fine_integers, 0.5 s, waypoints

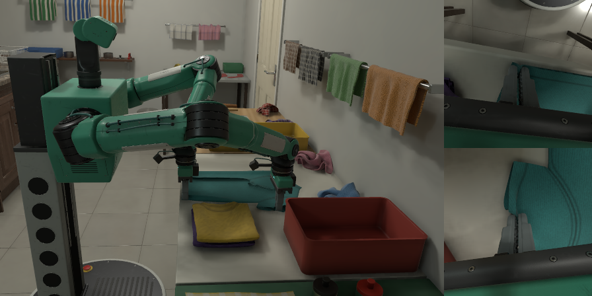R 676 -194 15, 1 1 -100, -1 100 1, 3. L 368 -109 14, 0 0 -100, 0 100 0, 4. Base. Camera 373 -1257 610, 9 93 -34, 100 -9 3
67650,-19362,1456,-149,31313,164,270,36795,-10885,1437,-71,31399,-27,403,0,0,0

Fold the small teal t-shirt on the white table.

67701,-17167,4941,-142,31387,-1255,329,36784,-10178,2680,-76,31276,-1599,388,-2,-12,0
